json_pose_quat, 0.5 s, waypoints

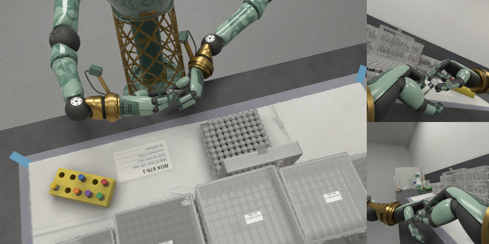R 507 -20 72, -40 80 -45, 74 57 36, 1, tips 13 29 105, 13 50 105, 6 37 55. L 522 -25 45, 25 -92 -29, -95 -17 -26, 15, tips 13 -7 104, 17 -35 53, 5 -34 54. Camera 891 -72 705, -43 10 -90, 26 97 -2
{"right": {"position": [0.507, -0.020, 0.072], "rotation": [0.380, -0.290, -0.802, -0.360], "gripper": 0.001, "thumb": [0.013, 0.029, 0.105], "index": [0.013, 0.050, 0.105], "middle": [0.006, 0.037, 0.055]}, "left": {"position": [0.522, -0.025, 0.045], "rotation": [0.294, 0.566, -0.572, 0.517], "gripper": 0.015, "thumb": [0.013, -0.007, 0.104], "index": [0.017, -0.035, 0.053], "middle": [0.005, -0.034, 0.054]}}

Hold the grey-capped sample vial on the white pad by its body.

{"right": {"position": [0.502, -0.002, 0.087], "rotation": [0.219, -0.336, -0.905, -0.142], "gripper": 0.000, "thumb": [0.014, 0.035, 0.103], "index": [0.014, 0.045, 0.103], "middle": [0.005, 0.037, 0.055]}, "left": {"thumb": [0.013, -0.006, 0.104]}}
